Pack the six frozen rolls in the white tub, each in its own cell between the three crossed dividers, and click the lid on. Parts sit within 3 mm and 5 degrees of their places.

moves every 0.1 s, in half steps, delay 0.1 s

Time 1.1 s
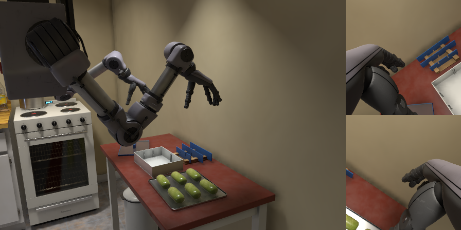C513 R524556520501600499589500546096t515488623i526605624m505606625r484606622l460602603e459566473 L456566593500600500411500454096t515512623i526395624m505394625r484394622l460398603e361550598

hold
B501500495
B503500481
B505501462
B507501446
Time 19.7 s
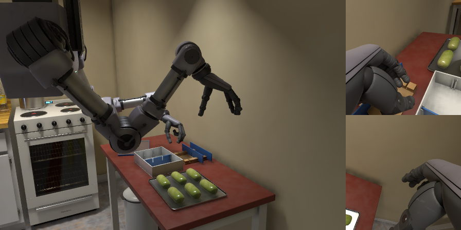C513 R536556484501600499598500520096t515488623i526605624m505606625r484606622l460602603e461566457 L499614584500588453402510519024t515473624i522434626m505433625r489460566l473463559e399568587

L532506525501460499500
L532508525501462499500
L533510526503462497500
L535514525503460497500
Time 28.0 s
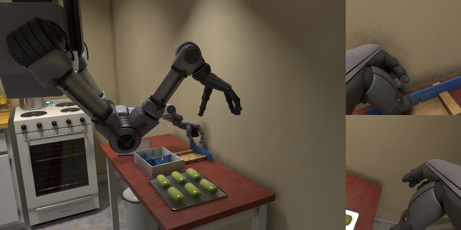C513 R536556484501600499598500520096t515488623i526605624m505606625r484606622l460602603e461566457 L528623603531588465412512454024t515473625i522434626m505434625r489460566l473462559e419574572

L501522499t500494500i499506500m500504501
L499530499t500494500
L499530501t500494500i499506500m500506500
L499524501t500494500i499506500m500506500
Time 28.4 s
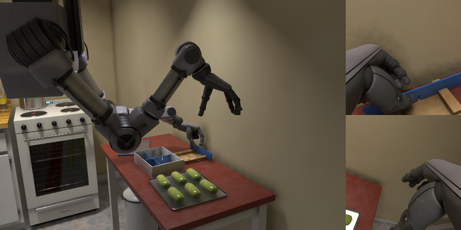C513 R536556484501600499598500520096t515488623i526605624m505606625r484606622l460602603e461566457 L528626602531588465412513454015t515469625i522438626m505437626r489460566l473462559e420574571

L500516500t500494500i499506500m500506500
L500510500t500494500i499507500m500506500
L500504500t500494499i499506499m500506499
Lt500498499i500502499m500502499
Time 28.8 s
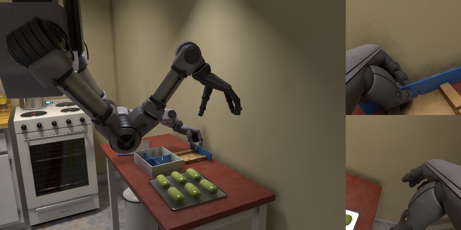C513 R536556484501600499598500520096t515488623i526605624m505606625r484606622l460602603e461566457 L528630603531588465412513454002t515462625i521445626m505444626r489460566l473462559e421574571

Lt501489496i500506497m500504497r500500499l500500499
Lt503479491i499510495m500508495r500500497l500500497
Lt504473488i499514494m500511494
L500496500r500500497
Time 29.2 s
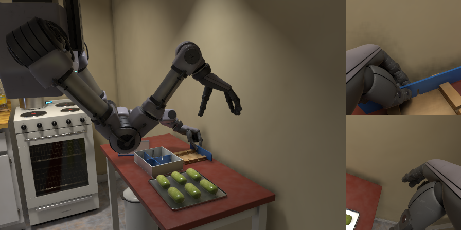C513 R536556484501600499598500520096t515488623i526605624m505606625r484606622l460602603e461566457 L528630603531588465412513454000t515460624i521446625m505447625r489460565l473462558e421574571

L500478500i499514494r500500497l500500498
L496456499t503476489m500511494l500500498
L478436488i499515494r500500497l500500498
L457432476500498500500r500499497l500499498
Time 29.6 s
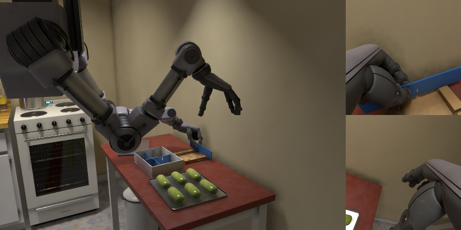C513 R536556484501600499598500520096t515488623i526605624m505606625r484606622l460602603e461566457 L528626602531588465412513454000t515459624i521446625m505447625r489460561l473462555e419574571

L430446461
L412464453r500499497l500499498
L404480447499498501500
L402486446
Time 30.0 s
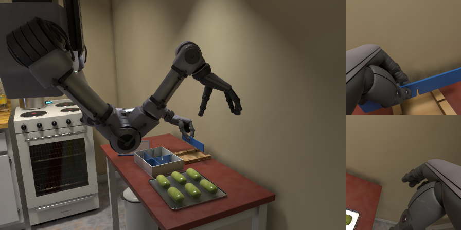C513 R536556484500600499598500520096t515488623i526605624m505606625r484606622l460602603e461566457 L515614596532589466413513453000t515459624i521447626m505447624r488459558l473461553e401577572

L402492446r500499499l500499498
L404500447499500499500
L405508449499498499500
L411514451
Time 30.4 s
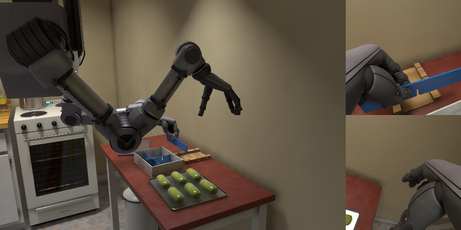C513 R536556484500600499598500520096t515488623i526605624m505606625r484606622l460602603e461566457 L495612585532589467413513452000t515459624i521447626m505447624r488458556l472460551e378575571

L434520462
L458522477499500501500
L483516489
hold
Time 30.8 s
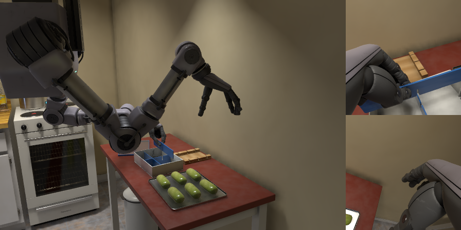C513 R536556484500600499598500520096t515488623i526605624m505606625r484606622l460602603e461566457 L480616577532589467414513451000t515459624i521447626m505447624r488458556l472460550e363572566

hold
hold
L500504500497500500500
L500510500493500499500
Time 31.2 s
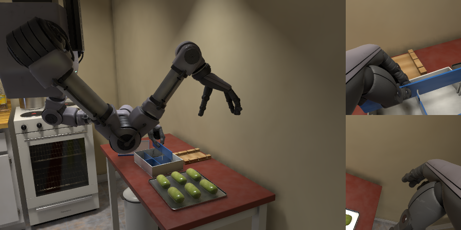C513 R536556484501600499598500520096t515488623i526605624m505606625r484606622l460602603e461566457 L480617577532589466414513451000t515459624i521447626m505447624r488458556l472460550e363572565

L499516501
L499518501497500500500
L500524500
L501528499t504476489i499515493m500510495r500499500
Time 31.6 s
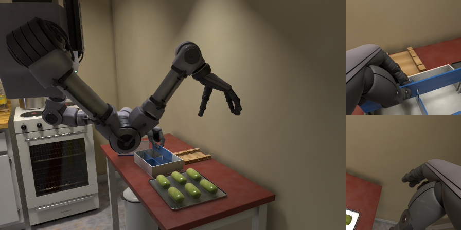C513 R536556484501600499598500520096t515488623i526605624m505606625r484606622l460602603e461566457 L480620577532587464414511450000t515459624i521447626m505447624r488458556l472460550e363572566

L500538500
L500544500
L500542500
L500534500
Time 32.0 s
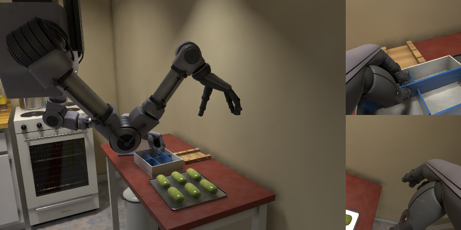C513 R536556484501600499598500520096t515488623i526605624m505606625r484606622l460602603e461566457 L480628577532587463414511450000t515459624i521447625m505447625r488457556l472460550e365574562

L499520501
hold
hold
hold
Lt502487495i499508497m500505498
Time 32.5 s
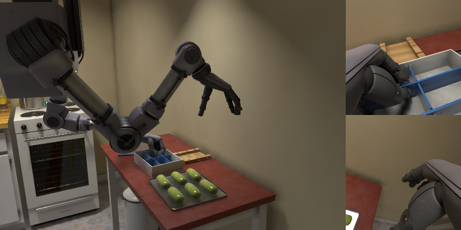C513 R536556484501600499598500520096t515488623i526605624m505606625r484606622l460602603e461566457 L480631577532587464414511450000t515459624i521447625m505447625r488457556l472460550e366575560

L499500499t500501500i500501500m500501500
Li500499500m500499500
hold
L500500500t500500499i500499500m500499500
L500498500t500501500i500499500m500499500
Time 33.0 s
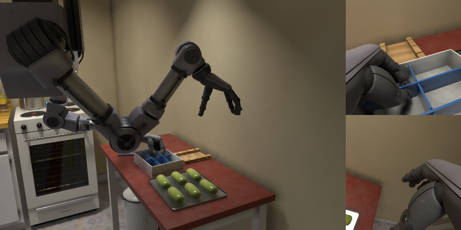C513 R536556484501600499598500520096t515488623i526605624m505606625r484606622l460602603e461567457 L480631577532587464414511450001t515461624i521445626m505446625r488457556l472460550e366575560

L500486500t500505500i501495500m500495500
L500470500t500510500i501491499m500491500r500502504l500501504
L501456501t500510500i501490499m500490500r500503506l501502506
L500450500i501493500r500502507l501502507
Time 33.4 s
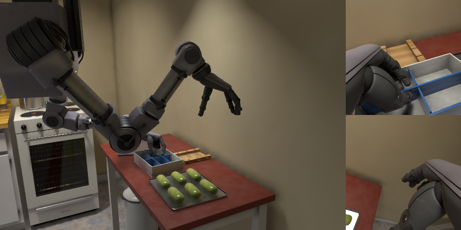C513 R536556484501600499598500520096t515488623i526605624m505606625r484606622l460602603e461566457 L480627577532587464414511450013t515468624i522439625m505439625r488458558l472461552e365575561

L500456500m500496500r500501506
L500468500r500500504l500500503
L501482499499500499500l500500502
L500492500r500500501
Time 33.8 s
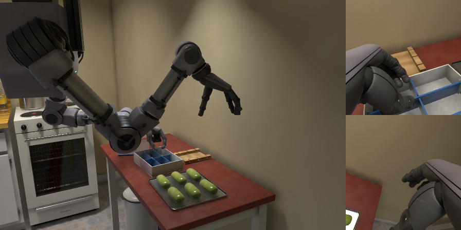C513 R536556484501600499598500520096t515488623i526605624m505606625r484606622l460602603e461566457 L480619577532587464414511450023t515472624i522434625m505434625r489460565l473462558e363572565

Lr500500501
L500500500
hold
B495493500
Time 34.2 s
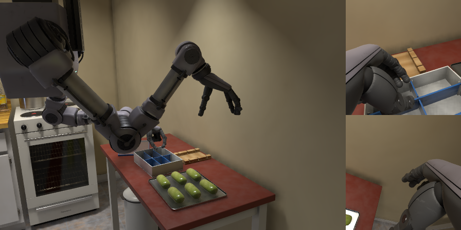C513 R536556484501600499598500520096t515488623i526605624m505606625r484606622l460602603e461566457 L480619577533587463414511450024t515473624i522434625m505434625r489460566l473462559e363572566

B488482500
B479469500
B472458501
B467451501
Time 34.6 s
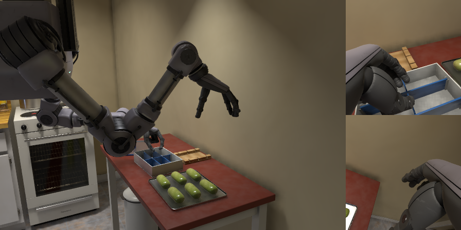C513 R532556475501600499598500520096t515488623i526605624m505606625r484606622l460602603e458566450 L476619568533587463414511450024t515473624i522434625m505434625r489460566l473462559e360572559

B465448501
B465450500
B469455500
B475464500
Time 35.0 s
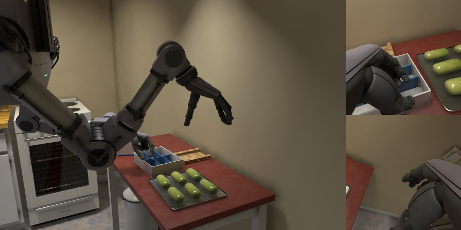C513 R522556452501600499598500520096t515488623i526605624m505606625r484606622l460602603e449566428 L466619544533587463414511450024t515473624i522434625m505434625r489460566l473462559e350572536

B484475501
B493489501
hold
hold
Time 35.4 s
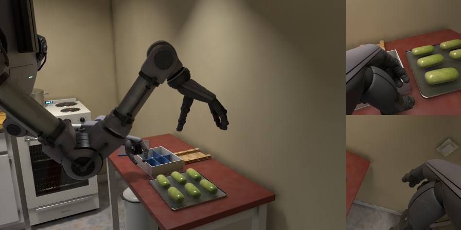C513 R518556442501600499598500520096t515488623i526605624m505606625r484606622l460602603e443567415 L461619534533587463414511450024t515473624i522434625m505434625r489460566l473462559e345572523

hold
hold
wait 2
Lt500501500i500498500
Lt500508502i501490502m500508495
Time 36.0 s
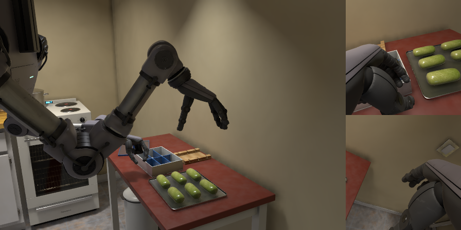C513 R518556443501600499598500520096t515488623i526605624m505606625r484606622l460602603e443566416 L462619535533587463414511450024t515473624i522434625m505434625r489460566l473462559e345572524

Lt500522502i502476502m500520479
Lt500533500i503468500m500523462
Lt501532497i503472497m500514458
Lm500504473
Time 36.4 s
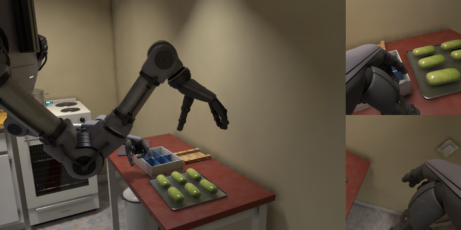C513 R518556443501600499598500520096t515488623i526605624m505606625r484606622l460602603e443566416 L462619535533587463414511450051t515498626i525406627m505456596r489460566l473462559e345572524

Lm500501488
Lt500503499m500500495
hold
Lm500499498
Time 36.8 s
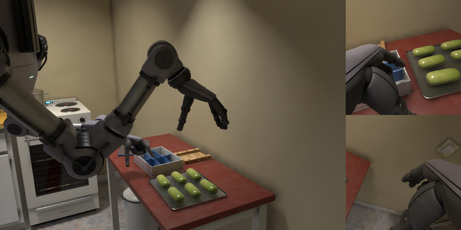C513 R518556443501600499598500520096t515488623i526605624m505606625r484606622l460602603e443566416 L462619535533587463414511450070t515512623i526395624m505457576r489460566l473462559e345572524

L506496497501500501500t499491501i499507501
L515488493504500504500t500488501i499511501
L527484487509500508500t500486501i499513501
L535488484510498512500t500488500i499511500
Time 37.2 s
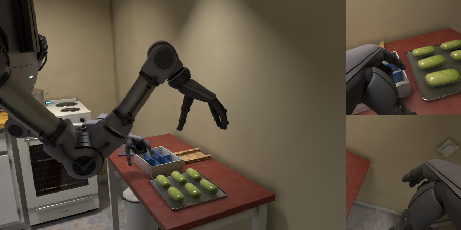C513 R518556443501600499598500520096t515488623i526605624m505606625r484606622l460602603e443566416 L463617534531588465414511450057t515503624i525404626m505457575r489460566l473462559e346573523

L542498479513498515500t500493500i499511500
L550506473515498517500t500493500i500505500
L552514472516498518500t500494500i500505500
L553522473516498518500t500494500i500503500m500500499
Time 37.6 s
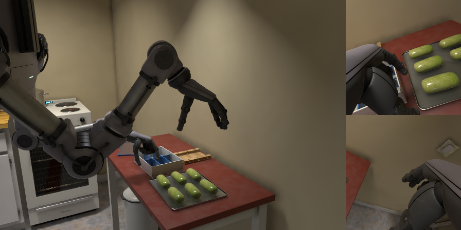C513 R518556443501600499598500520096t515488623i526605624m505606625r484606622l460602603e443567416 L472618530522594474414506450041t515493624i524415626m505457575r489460566l473462559e360581510

L548526476515500517500t500487499i499512499m500500497r500500498l500500498
L541528478513500515500t500500501i500501500m500499500r500501500l500500501
L529526484512498511500t500502500i500499500m500500501l500500501
L522526488510498510500r500500501l500500501
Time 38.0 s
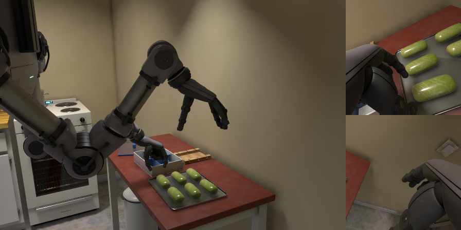C513 R518556443501600499598500520096t515488623i526605624m505606625r484606622l460602603e443567416 L481623526511598483414501449031t515485624i523421625m505456573r489460565l473462559e377585495

L514518494t500502500
L508508497503500503500
L500502500
hold
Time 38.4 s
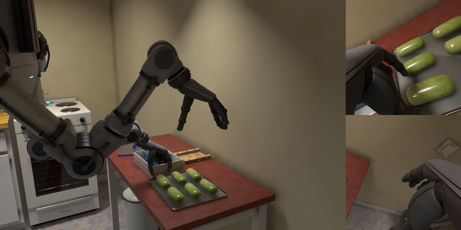C513 R518556443501600499598500520096t515488623i526605624m505606625r484606622l460602603e443566416 L483626524507599487414500449036t515489624i524418625m505457574r489460566l473462560e383585490

hold
L500510500t500496500i500504500
L500520500t500495500i500505500
L500528500t500495500
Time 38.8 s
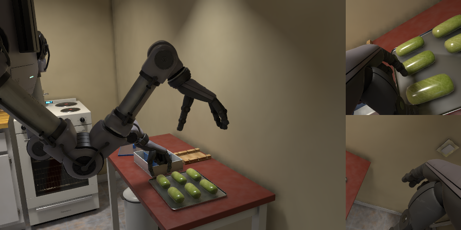C513 R518556443501600499598500520096t515488623i526605624m505606625r484606622l460602603e443566416 L483628524507599487414500449034t515487624i523420626m505457574r489460566l473462560e382585490

L500530500t500496500i500505500
L500526500t500497500i500505500
L499518499t500497500i500505500
Lt500496500i500505500
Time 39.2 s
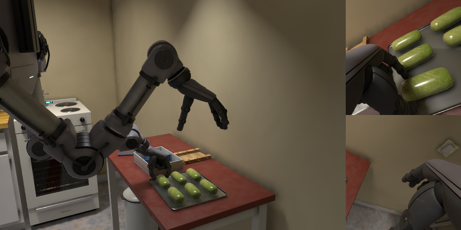C513 R518556443501600499598500520096t515488623i526605624m505606625r484606622l460602603e443566416 L483633524508599487414500449026t515483624i523426625m505457574r489460566l473462560e382585490

Lt500496500i500505500
L500500500t500496500i500505500
Lt500499500i500501500
Lt500490498i499509498m500500498r500500499l500500499
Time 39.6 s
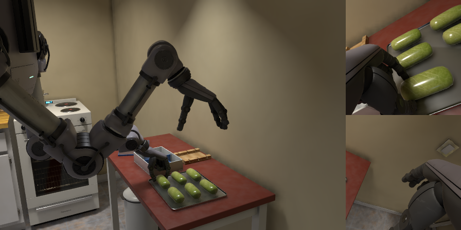C513 R518556443501600499598500520096t515488623i526605624m505606625r484606622l460602603e443566416 L483634524508599487414500449021t515480625i523430626m505457574r489460566l473462560e382585490

Lt502481495i499517494m500500497r500500497l500500497
Lt502475493i498523492m500500497
Lt503477494m500500497r500500497
L501496501t504476494i498524492m500500497r500500497l500500498
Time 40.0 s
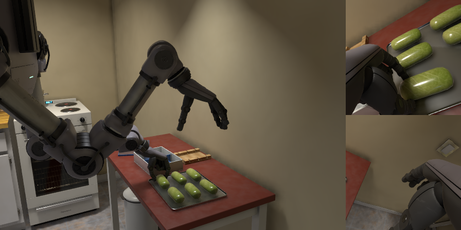C513 R518556443501600499598500520096t515488623i526605624m505606625r484606622l460602603e443567416 L483634524508599487414500449018t513478624i522431625m505456572r489460563l473462557e382585490

L499478504504500501500m500500497l500500498
L496456510511498505500m500500497r500500497l500500498
L491440524520496511500t505475493i498523492m500500497r500499497l500500498
L485432539530494515500
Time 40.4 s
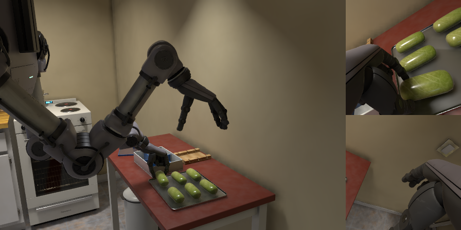C513 R518556443501600499598500520096t515488623i526605624m505606625r484606622l460602603e443566416 L482628526505600493414501448019t513478624i522432625m505456568r489460560l473462555e382585489

L481438549534494516500m500500497r500499497l500499498
L479444551536494518500
L479454554536494518500
L477458559536494518500t506476494m500499498r500499499l500499498
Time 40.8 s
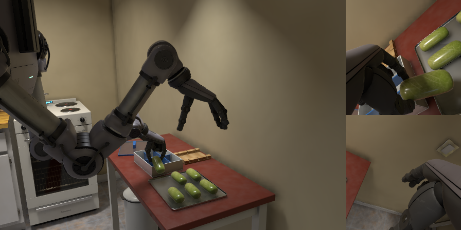C513 R518556443501600499598500520096t515488623i526605624m505606625r484606622l460602603e443566416 L478616537494599516416504445018t513478624i522432625m505456565r488459557l473461553e386584488

L475462564536494518500
L475468564531494516500
L479486554526496514500
L484500540519496509500
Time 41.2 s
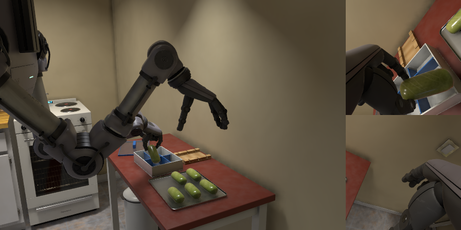C513 R518556443501600499598500520096t515488623i526605624m505606625r484606622l460602603e443567416 L472608550482591538418508443019t514478624i522432625m505455563r488458556l472461551e387585492

L491506521510498504500
hold
hold
hold
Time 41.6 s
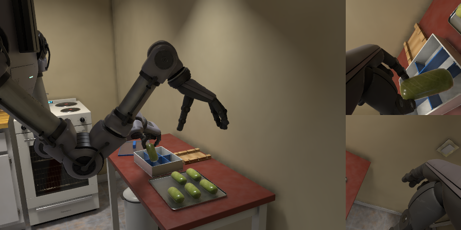C513 R518556443501600499598500520096t515488623i526605624m505606625r484606622l460602603e443566416 L471609555479587544419509443019t514478624i522432625m505455563r488458556l472461551e386585495

L500502497504500501500
L501502496506498503500
L501504496509498503500
L503506500510498504500
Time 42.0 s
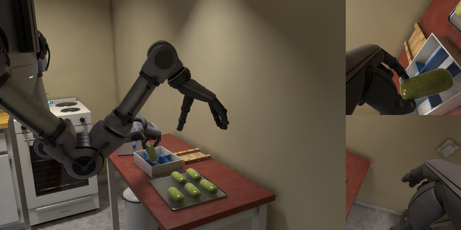C513 R518556443501600499598500520096t515488623i526605624m505606625r484606622l460602603e443566416 L471609554478586546419510442019t514478624i522432625m505455563r488458556l472461551e386585494

L501520499509498503500
L501532499507498501500
L500544497
L500548500
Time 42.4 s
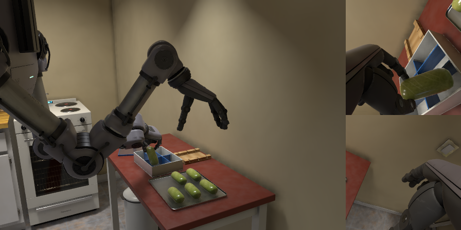C513 R518556443501600499598500520096t515488623i526605624m505606625r484606622l460602603e443566416 L471614554475583551419512442019t515478624i522432625m505455563r488458556l472461551e387585492

L500546500
L499538501
L500522500
hold
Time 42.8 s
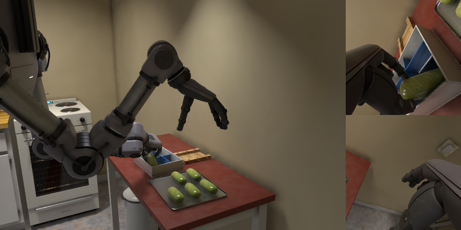C513 R518556443501600499598500520096t515488623i526605624m505606625r484606622l460602603e443566416 L471623554475582551419512442019t515478624i522432625m505455563r488458556l472461551e386585492

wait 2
Lt504481495i498518494l500499500
Lt501493499i499506499
Lt500501500i500499500l500501500
Ll500501500
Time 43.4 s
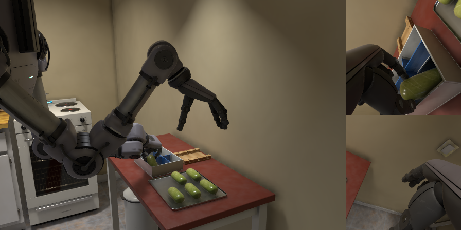C513 R518556443501600499598500520096t515488623i526605624m505606625r484606622l460602603e443566416 L471623554476583551419512442020t514479624i522431626m505455563r488458556l472460551e386585492

Lt500501500
L500496500i500499500
L503480500496500499500t500503500i500498500
L508464494489500495500t501506500i501493500m500501503r500501503l500501502
L525462482480502489500t501508500i501490500m500501507r500501505l500501504
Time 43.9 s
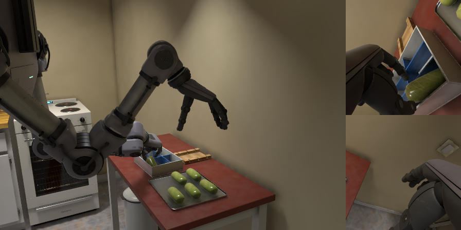C513 R518556443501600499598500520096t515488623i526605624m505606625r484606622l460602603e443567416 L471621554476584549419511442024t514482624i523428626m505455563r488458556l472461551e386585492

L540472469473502485500t501507500i501491500m500502507r500501505l500501506
L549484464467502482500t500504500m500500506r500501506l500500506
L549496464464502482500m500500505r500501505l500500504
L544504465464502482500r500501504l500500503
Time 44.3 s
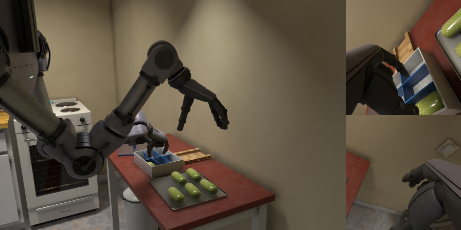C513 R519556443501600499598500520096t515488623i526605624m505606625r484606622l460602603e443567416 L480616547487594531420508441036t515489625i524419626m505457571r489459563l473462557e390584492

L544508465466502481500
L543514466466502481500r500500501
L543520466464500482500
L545526468464500482500
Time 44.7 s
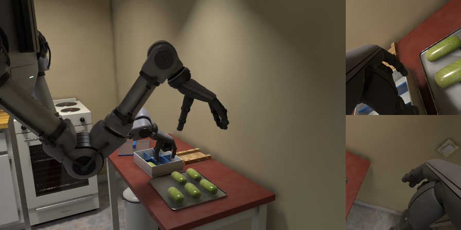C513 R518556443501600499598500520096t515488623i526605624m505606625r484606622l460602603e443567416 L489619539499600507420503441037t515490624i524418626m505457574r489460566l473462559e394584493

L542530468467502482500
L531532477476502485500
L519530485483500489500
L508518494491500495500
